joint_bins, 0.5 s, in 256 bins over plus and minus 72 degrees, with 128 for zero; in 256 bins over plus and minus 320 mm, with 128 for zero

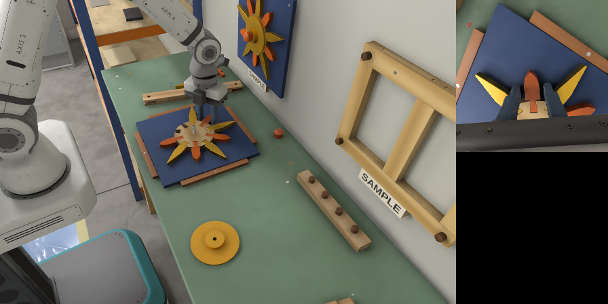R joints 6 25 116 0 39 -37, 526 -46 27, -1 0 -100, 52 -86 0, 35. Torso joints 449. Camera 192 -730 639, 36 61 -70, 86 -51 0

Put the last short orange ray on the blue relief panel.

126 123 125 128 134 127 81 128
